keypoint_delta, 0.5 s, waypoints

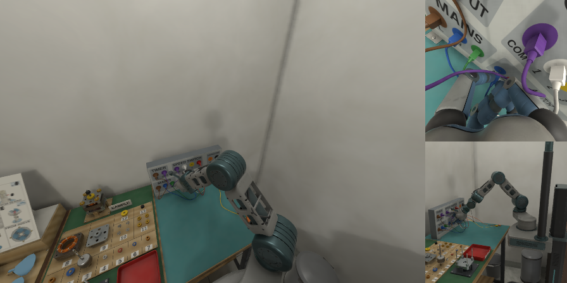R -179 677 639, -28 71 65, 92 0 39, 7, tips 0 -16 157, -23 0 94, 0 10 158, 17 0 122. Base. Camera 762, 0 51 86, 100 0 0

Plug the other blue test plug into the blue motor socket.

R499499503506501503493501497t500507497i499500505m500488493r507500486
